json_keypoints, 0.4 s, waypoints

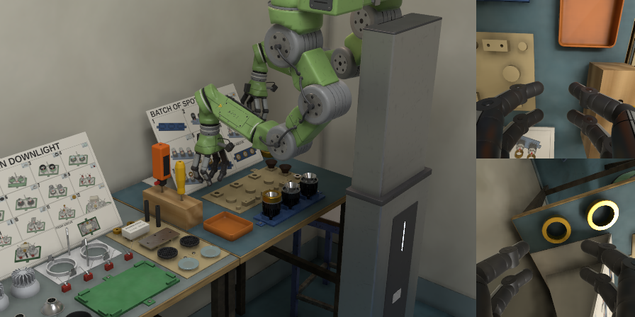R 632 -293 122, 5 19 -98, -96 28 1, 58, tips 19 -37 146, 18 37 147, -18 37 146, -18 -37 146. L 390 185 115, 0 0 -100, 0 100 0, 28, tips 18 22 147, 18 -22 146, -18 -22 146, -18 22 147. Base. Camera -932 1563 995, 61 -69 -39, -75 -66 0
{"right": {"points": [625.8, -315.8, 239.2, 669.2, -303.7, 121.3, 594.2, -281.8, 121.9], "thumb": [18.6, -37.2, 146.1], "index": [18.4, 36.9, 146.6], "middle": [-18.4, 37.0, 146.1], "ring": [-18.4, -36.8, 146.0]}, "left": {"points": [389.6, 185.1, 235.4, 390.0, 209.0, 115.4, 390.0, 161.3, 115.4], "thumb": [18.5, 22.0, 146.7], "index": [18.4, -21.7, 146.4], "middle": [-18.4, -22.1, 146.4], "ring": [-18.4, 22.2, 146.6]}, "base": [0.0, 0.0, 0.000]}

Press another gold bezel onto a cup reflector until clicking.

{"right": {"points": [622.3, -307.8, 175.4, 667.8, -299.0, 58.0, 594.4, -271.8, 57.7], "thumb": [18.5, -37.3, 146.1], "index": [18.4, 37.4, 145.9], "middle": [-18.4, 37.2, 146.1], "ring": [-18.4, -37.1, 146.1]}, "left": {"points": [390.1, 185.2, 235.1, 390.3, 209.3, 115.1, 390.4, 161.3, 115.1], "thumb": [18.9, 21.5, 146.1], "index": [18.4, -22.2, 146.2], "middle": [-18.4, -22.2, 146.4], "ring": [-18.4, 22.5, 146.6]}, "base": [-0.1, 0.0, 0.000]}
